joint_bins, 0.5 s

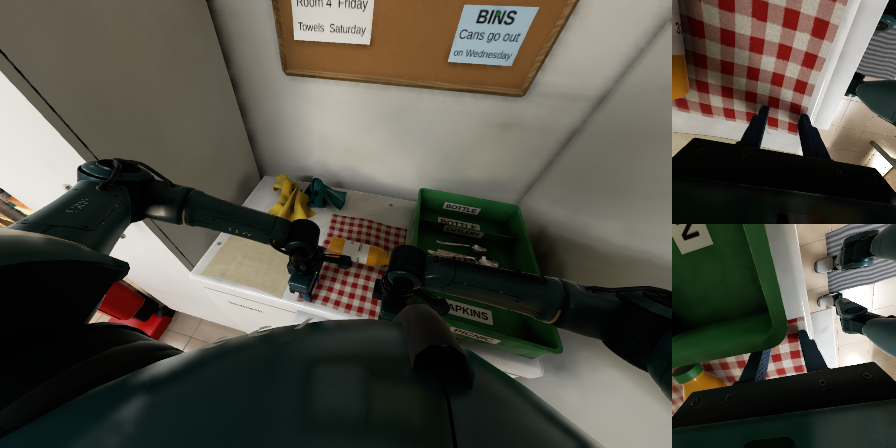R joints 60 21 -96 104 58 -82 -4, 343 -29 21, 2 -1 -100, -100 -2 -2, 40. L joints 68 45 -105 115 -118 69 -12, 340 168 17, -1 -1 -100, -100 -3 1, 42. Torso joints 507. Base. Camera 103 24 582, 62 20 -75, 31 -95 0

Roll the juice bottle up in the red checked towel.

126 128 127 126 126 130 127 94 126 127 127 125 126 126 128 97 128 128 128 128
